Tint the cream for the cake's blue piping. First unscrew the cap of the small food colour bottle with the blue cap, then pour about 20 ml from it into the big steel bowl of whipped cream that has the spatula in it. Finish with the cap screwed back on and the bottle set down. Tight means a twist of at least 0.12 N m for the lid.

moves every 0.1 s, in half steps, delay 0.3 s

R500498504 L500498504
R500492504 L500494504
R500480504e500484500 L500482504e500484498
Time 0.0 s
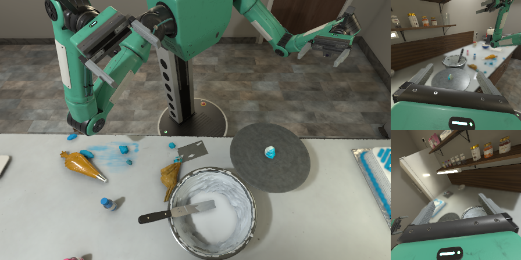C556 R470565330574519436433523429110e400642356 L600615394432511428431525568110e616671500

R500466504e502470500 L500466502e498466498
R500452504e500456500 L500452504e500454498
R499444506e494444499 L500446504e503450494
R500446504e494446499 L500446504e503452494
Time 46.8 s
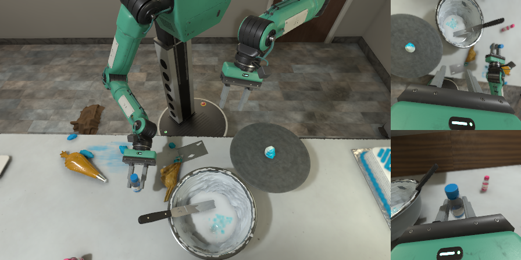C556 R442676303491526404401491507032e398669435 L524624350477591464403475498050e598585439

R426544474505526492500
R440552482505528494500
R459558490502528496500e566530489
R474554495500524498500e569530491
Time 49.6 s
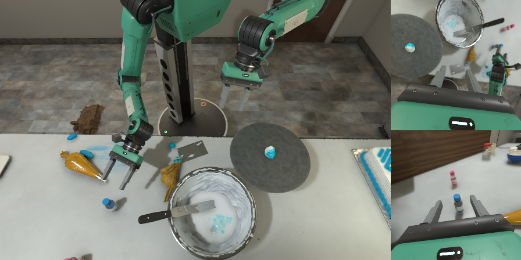C556 R422676308458533416411499545070e413676440 L524624350477591465403475498050e598585439

hold
hold
hold
hold
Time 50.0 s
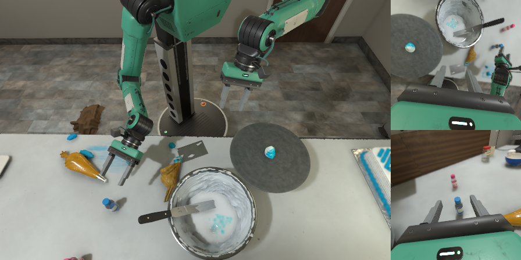C556 R422672310457533416411499545070e413676440 L524624350477591465403475498050e598585439

hold
R500498502
hold
hold
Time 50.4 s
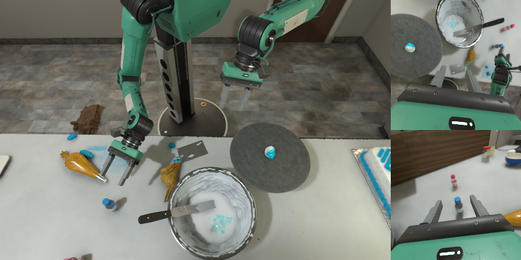C556 R422672310457533416411499545070e413676440 L524624350477591465403475498050e598585439

hold
hold
hold
hold
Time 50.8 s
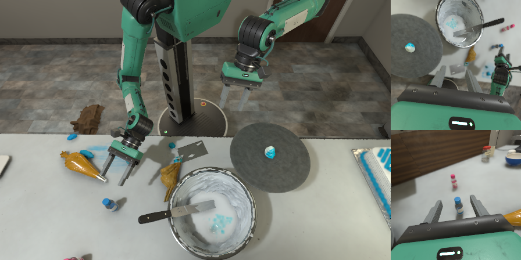C556 R422672309457533416411499545070e413676440 L524624350477591465403475498050e598585439

hold
hold
hold
hold
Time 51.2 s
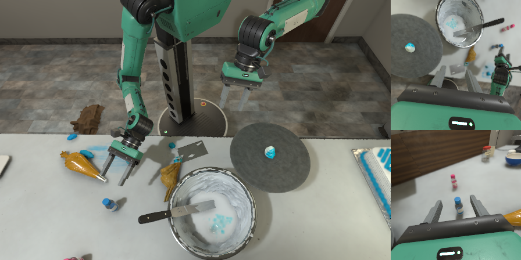C556 R422672309457533416411499545070e413676440 L524624350477591465403475498050e598585439

hold
hold
hold
hold
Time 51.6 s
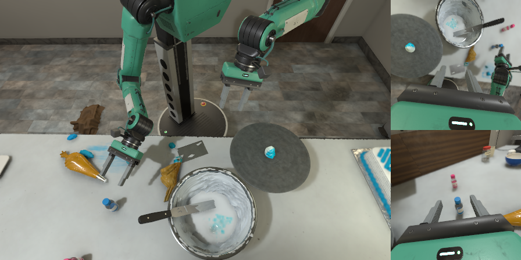C556 R422672309457533416411499545070e413676440 L524624350477591465403475498050e598585439

done
